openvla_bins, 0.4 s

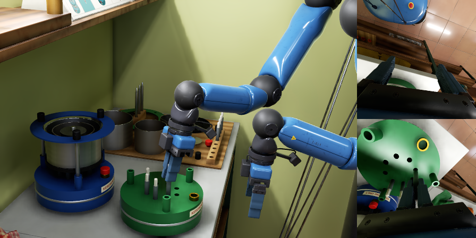R -25 149 1196, -23 94 25, 48 34 -81, 12. L 195 218 1180, -11 93 36, -8 35 -93, 94. Base. Camera 719, 5 -93 -36

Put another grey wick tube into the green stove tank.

127 130 129 128 128 128 0 128 128 128 128 128 128 255 128 128 128
